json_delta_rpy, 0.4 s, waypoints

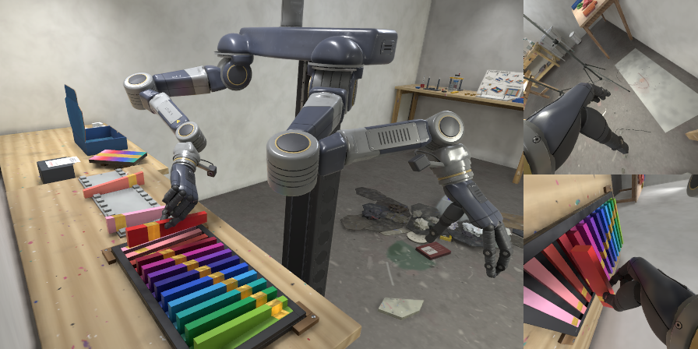R 463 62 952, 70 0 -71, 0 100 -1, 2, tips 15 35 124, 16 59 125, 6 44 62, -10 43 56, -22 42 51. L 91 571 999, 4 -4 -100, -4 -100 4, 96, tips 15 12 123, 21 -106 124, 4 -106 125, -13 -107 122, -28 -104 102. Base. Camera 730 743 1371, -59 -71 -38, -78 62 3

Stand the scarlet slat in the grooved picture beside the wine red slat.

{"right": {"position": {"x": -2.4, "y": 14.5, "z": -34.2}, "rotation": {"roll": 0.2, "pitch": -0.2, "yaw": 0.1}, "grip": 0.00, "thumb": {"thumb_x": 0.9, "thumb_y": 11.0, "thumb_z": -3.4}, "index": {"index_x": 1.6, "index_y": -10.3, "index_z": -3.4}, "middle": {"middle_x": -0.1, "middle_y": 0.0, "middle_z": -0.1}, "ring": {"ring_x": -0.5, "ring_y": -0.5, "ring_z": 0.6}, "little": {"little_x": 0.5, "little_y": -0.4, "little_z": 0.8}}, "left": {"position": {"x": -0.2, "y": -0.6, "z": 0.5}, "rotation": {"roll": 0.1, "pitch": 0.0, "yaw": 0.0}}}
